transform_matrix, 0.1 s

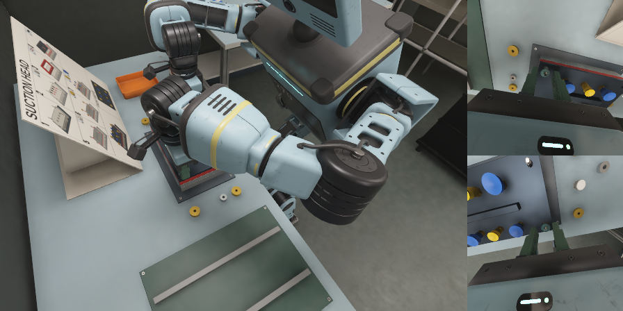R 439 -94 86, 0 -1 -100, 1 -100 1, 29. L 539 95 85, 0 0 -100, 1 -100 -1, 29. Base. Camera 627 440 589, -34 -50 -79, -86 50 6
right matrix: 1.000 0.005 -0.002 0.439 0.005 -1.000 -0.010 -0.094 -0.002 0.010 -1.000 0.086; gripper: 0.029
left matrix: 1.000 0.006 -0.004 0.539 0.006 -1.000 0.005 0.095 -0.004 -0.005 -1.000 0.085; gripper: 0.029
base: 0.000 0.000 0.000

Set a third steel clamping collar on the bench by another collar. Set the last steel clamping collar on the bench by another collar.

right matrix: 1.000 0.004 0.001 0.439 0.004 -1.000 -0.006 -0.094 0.001 0.006 -1.000 0.077
left matrix: 1.000 0.006 -0.003 0.539 0.006 -1.000 0.001 0.095 -0.003 -0.001 -1.000 0.075
